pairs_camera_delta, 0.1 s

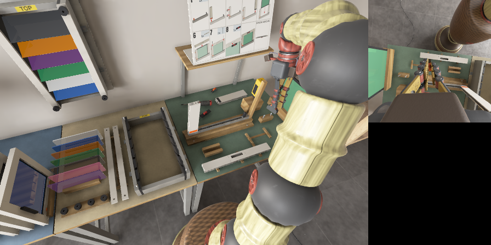R 377 -80 736, 9 80 59, -87 35 -34, 7. Base. Head -19 52. Camera 867, 0 -62 -79

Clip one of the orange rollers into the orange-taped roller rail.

position x=-13 y=+5 z=+3 rotation rx=-4.6 ry=-5.0 rz=-6.3 grip=-6 | base forward=+0 left=+0 turn_left=+0.0
